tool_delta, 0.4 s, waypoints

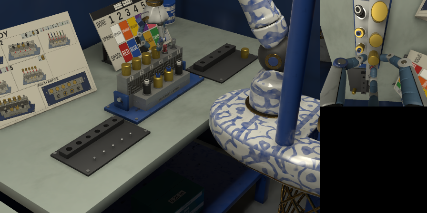R -22 756 1668, 1 100 1, -46 0 89, 36, tips 0 -26 146, 22 13 146, -23 13 147. Base. Camera 938, 0 52 86, 100 1 0

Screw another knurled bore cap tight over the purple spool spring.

R500501500499500392500t500500500i500500500m500500500 B500500500
